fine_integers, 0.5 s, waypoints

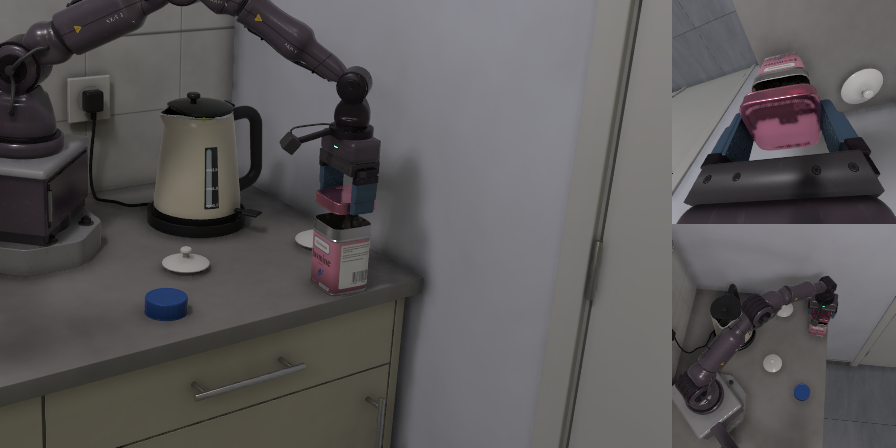R 532 -2 153, 0 0 -100, -63 78 0, 81. Camera 696 -1670 744, -10 93 -36, 99 13 7
53237,-233,15282,-10493,29556,31,8096

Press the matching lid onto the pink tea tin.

53038,-260,13846,-10495,29554,26,7096
